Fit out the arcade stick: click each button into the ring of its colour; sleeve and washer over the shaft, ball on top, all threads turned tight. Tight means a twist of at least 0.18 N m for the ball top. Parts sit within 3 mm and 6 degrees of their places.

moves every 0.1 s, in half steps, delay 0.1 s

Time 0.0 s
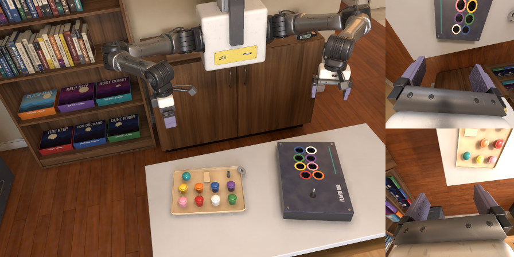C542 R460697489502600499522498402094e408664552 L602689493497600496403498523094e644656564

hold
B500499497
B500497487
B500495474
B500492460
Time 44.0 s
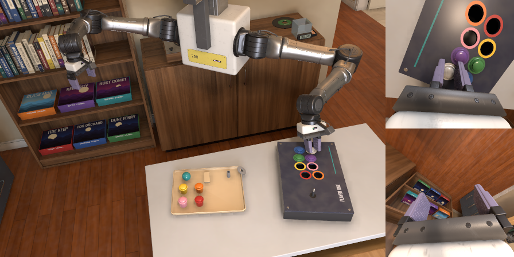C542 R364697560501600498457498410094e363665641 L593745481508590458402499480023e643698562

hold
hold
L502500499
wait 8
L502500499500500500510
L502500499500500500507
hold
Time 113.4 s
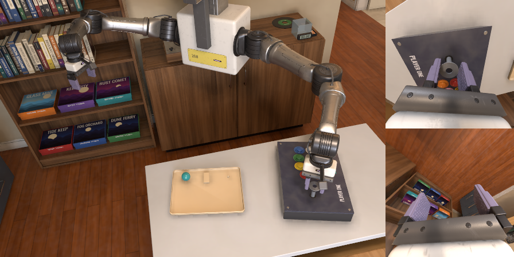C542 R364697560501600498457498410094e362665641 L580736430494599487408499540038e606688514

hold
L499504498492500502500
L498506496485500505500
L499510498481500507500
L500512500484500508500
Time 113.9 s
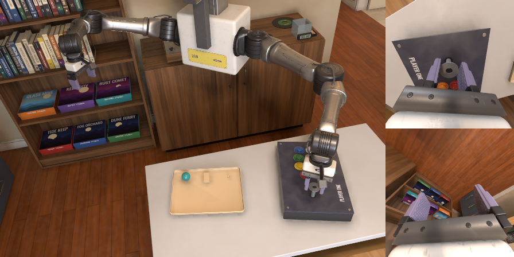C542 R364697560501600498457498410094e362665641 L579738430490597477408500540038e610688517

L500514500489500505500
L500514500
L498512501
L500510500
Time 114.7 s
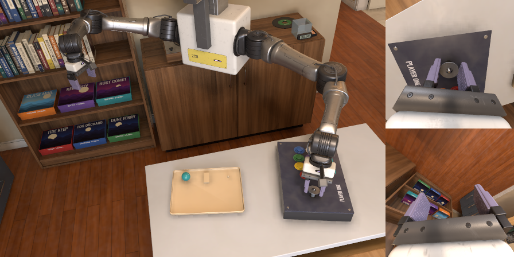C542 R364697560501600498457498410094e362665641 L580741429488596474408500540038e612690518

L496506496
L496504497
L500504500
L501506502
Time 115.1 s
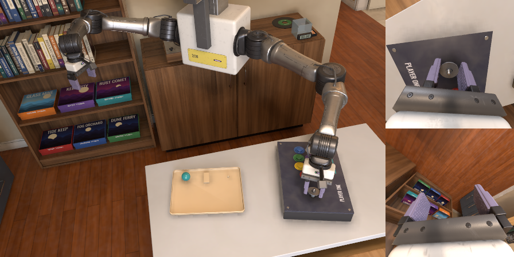C542 R364697560501600498457498410094e362665641 L579742429489596474408500540038e611690518

hold
L501502502
hold
hold
L500508500511500495500
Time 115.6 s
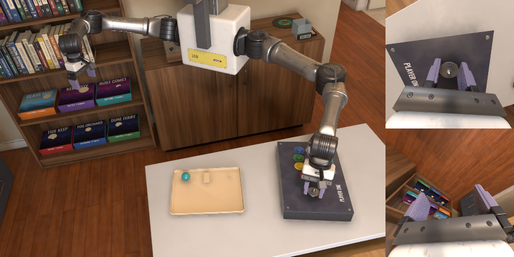C542 R364697560501600498457498410094e362665641 L579742429488596474408500540038e612690518

L499518498523500488500
L496524497529500487500
L497522499528500488500
L501516502518500491500
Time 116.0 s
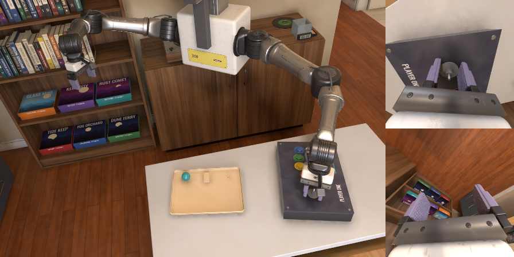C542 R364697560501600498457498410094e362665641 L579746429496600492408500540038e602691512

L501512502507500496500
L500506500
hold
hold
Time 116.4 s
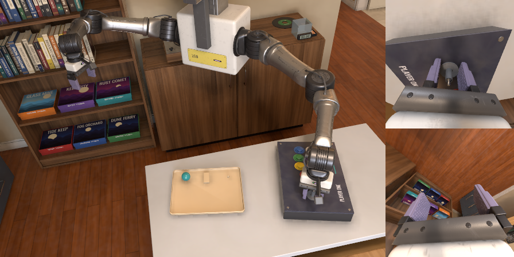C542 R364697560501600498457498410094e362664641 L579747429498600495408500540038e600692510

L500500500500500500500
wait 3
L500500500500500500510
hold
hold
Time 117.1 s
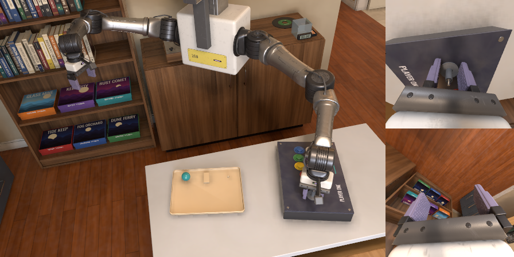C542 R364697560501600498457498410094e362665641 L579747429498600495408500540047e599692510

hold
hold
L500484500
L498464501498500501500
L490448503
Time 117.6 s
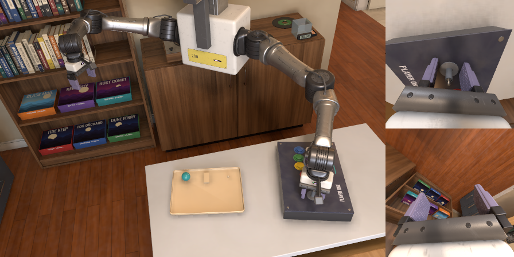C542 R364697560501600498457498410094e362665641 L579745429498600495408500540048e600690511

L481446507500500500500
L451458518
L417472531502500499500
L394490538
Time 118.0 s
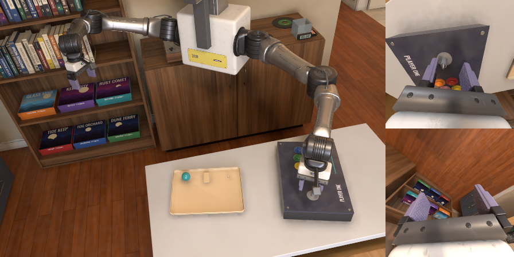C542 R364697560501600498457498410094e362665641 L572736432498600495408500540048e601687511

L386500540502500499500
L387508542
L387510542503500501500
Re500500500 L388514541503500501500e461498480
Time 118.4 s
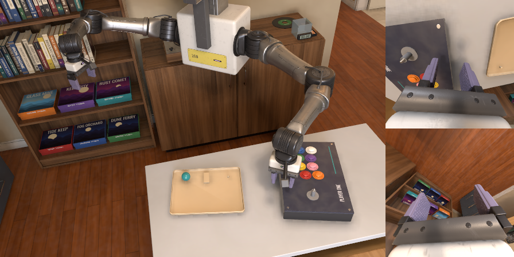C542 R364697560501600498457498410094e362665641 L547736441499600496408500540048e596688509

L387516542e453494479
L387516542502500499500e448502477
L388516541e440506479
L388516541
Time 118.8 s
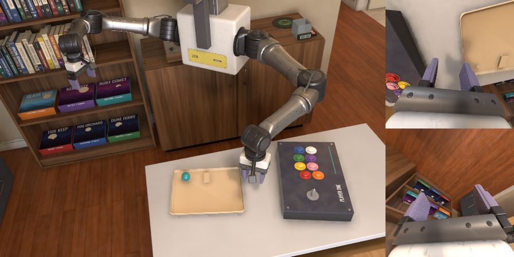C542 R364697560501600498457498410094e362664641 L526739449499600497408500540048e586688504

L388514541503500501500
L388516541
L387516542502500499500
L387516542502500499500
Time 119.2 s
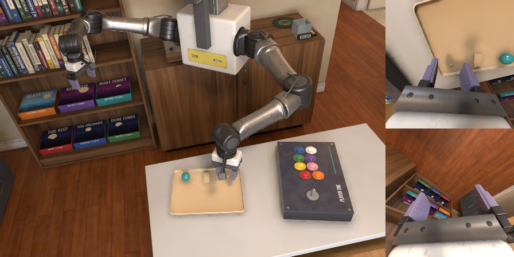C542 R364697560501600498457498410094e362664641 L503742457499600498408500540048e571689500

L387516542
L390520540
L394524538502500499500e408508500
L415524532
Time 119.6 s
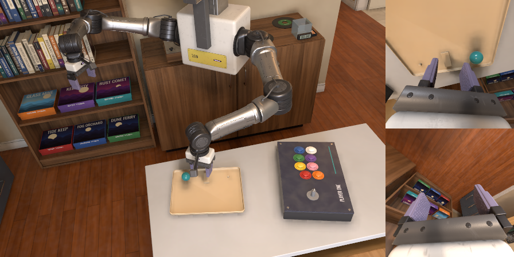C542 R364697560501600498457498410094e362664641 L478747466500600500408500540048e552692499

L441522521
L471516510
hold
L500502500
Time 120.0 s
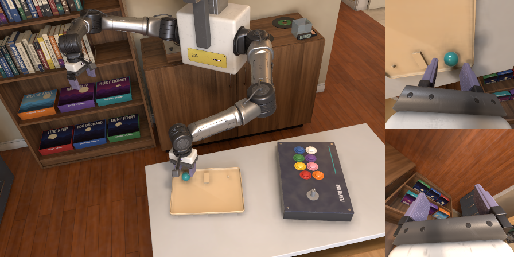C542 R364697560501600498457498410094e362664641 L469750469500600500408500540048e545693499

hold
hold
hold
hold
L497516499
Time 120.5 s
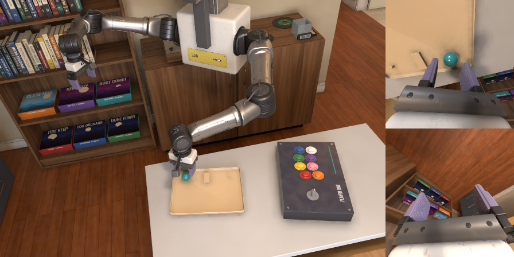C542 R364697560501600498457498410094e362664641 L470750469500600500408500540048e545693499

L495534498500502500500
L495544498
L497536499
L500524500
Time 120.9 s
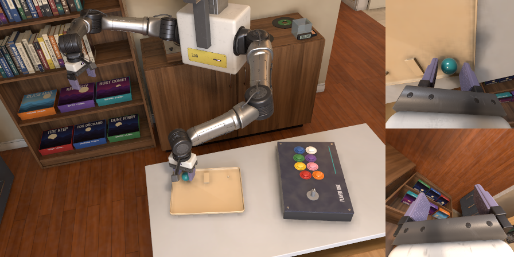C542 R364697560501600498457498410094e362664641 L469758469500600500409500541048e543697500

L500512500
hold
hold
L499500498500500500476
hold
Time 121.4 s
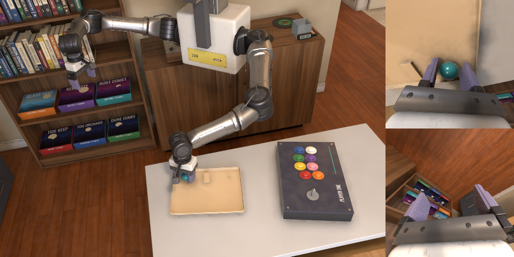C542 R364697560501600498457498410094e362664641 L469759469500600500409500541048e543698500

L500500500
hold
hold
hold
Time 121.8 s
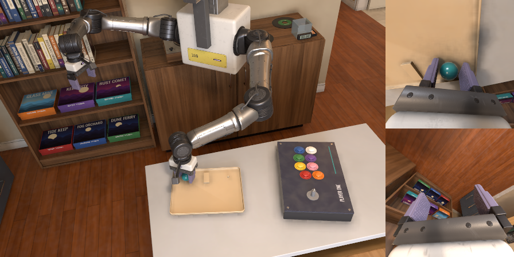C542 R364697560501600498457498410094e362664641 L469759469500600500409500541036e543698500

hold
hold
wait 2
L500482500
L504466498500498500500
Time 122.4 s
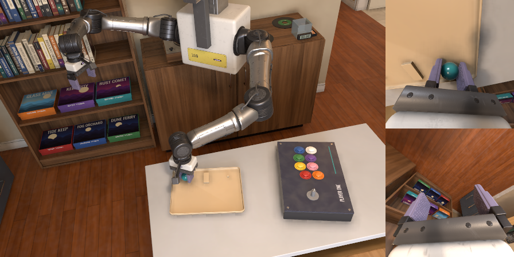C542 R364697560501600498457498410094e362664641 L469757469500600500409500541033e543697500

L522458491501488502500
L547464483500478500500
L575468475500468500500
L590470470500462500500
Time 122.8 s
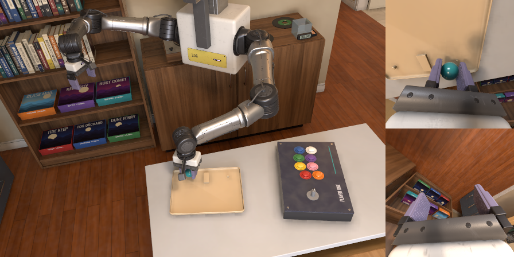C542 R364697560501600498457498410094e362664641 L477750466500600499404500528033e551693499

L599474465502460499500
L601478465502460499500
L601480465500460500500
L601482465500460500500
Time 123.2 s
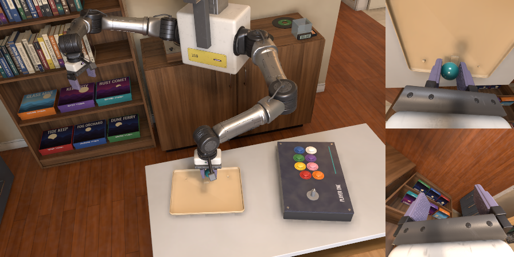C542 R364697560501600498457498410094e362664641 L498745459500600500400500499033e568691500

L601484465500460500500
L601484465500460500500e565486514
L602482466500460500500
L604482465502458499500
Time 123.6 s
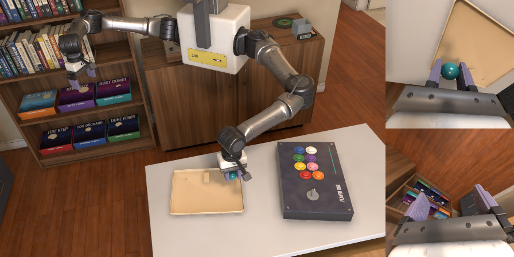C542 R364697560501600498457498410094e362664641 L518742452499600500404499471033e582689503

L603484464502458499500
L601484465499460498500
L599484465499460498500
L599484465500460500500
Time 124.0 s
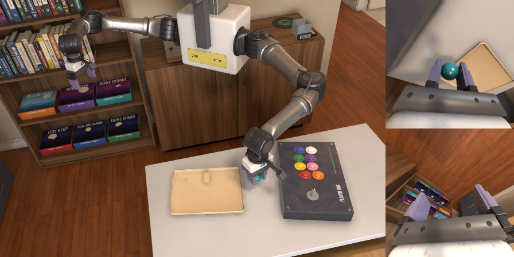C542 R364697560501600498457498410094e362664641 L542738444500600500419500441033e592688507

L601484465500460500500
L601484465500460500500
L601484465499460498500
L599484465499460498500
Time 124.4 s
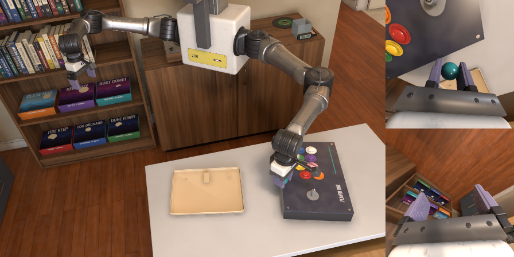C542 R364697560501600498457498410094e362664641 L560735437500600500436500423033e598687510

L597486466500462500500
L590492470500464500500
L565502478499474498500
L538510487499484498500
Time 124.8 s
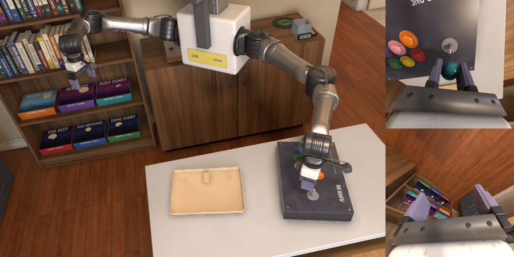C542 R364697560501600498457498410094e362664641 L579734431500600500458500409033e600687510

L513510495
hold
hold
hold
hold
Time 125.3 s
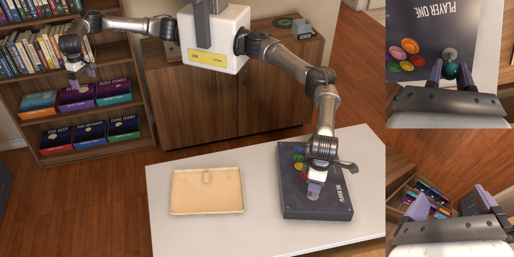C542 R364697560501600498457498410094e362664641 L580735431500600500459500409033e599688510

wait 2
L500504500
L500510500
L500514500
L500516500
L500512500
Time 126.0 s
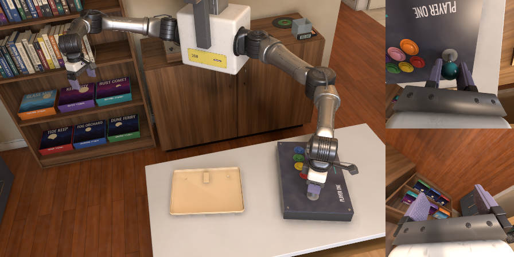C542 R364697560501600498457498410094e362664641 L580737431500600500459500409033e599689510

L500508500
L497504499
hold
hold
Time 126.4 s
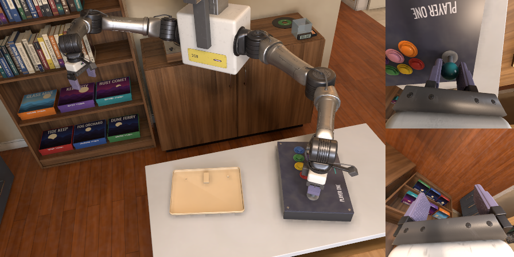C542 R364697560501600498457498410094e362664641 L580738431500600500459500409033e599689510

L499502498500548500500e500494500
L499502498500598500500
L499502498500624500500
L499502498500624500500
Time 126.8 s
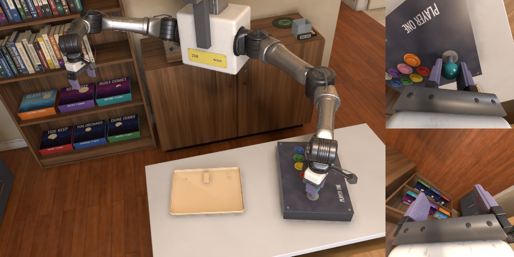C542 R364697560501600498457498410094e362664641 L580738431500600500418500442033e599688510

L498502496500626500500
L498502496500626500500
L498502496500626500500
L498502496500626500500
